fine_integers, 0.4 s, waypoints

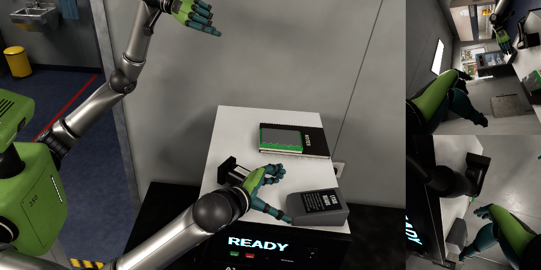R 804 -121 1392, 90 11 -43, -8 99 9, 96, tips 15 -12 123, 21 106 124, 4 106 125, -13 107 122, -28 104 102. L 631 230 1666, 90 3 -43, -14 96 -23, 72, tips 15 13 123, 15 -105 124, 6 -43 74, -10 -41 66, -22 -39 60. Camera 652 -642 1961, -5 80 -60, 100 6 0
80412,-12087,139152,-285,20191,1401,9600,1497,-1204,12307,2111,10564,12424,395,10633,12532,-1255,10669,12163,-2814,10437,10222,63115,23004,166601,-2915,20007,-1446,7192,1472,1253,12283,1517,-10530,12368,614,-4346,7397,-1026,-4059,6588,-2176,-3889,5963

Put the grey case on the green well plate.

80991,-11874,138915,-696,19885,1203,9600,1492,-1200,12307,2113,10562,12425,393,10631,12533,-1256,10666,12164,-2814,10434,10224,63090,22979,166613,-2912,20006,-1450,7185,1485,1254,12323,1514,-10571,12421,615,-4348,7407,-1029,-4063,6588,-2151,-3886,5971
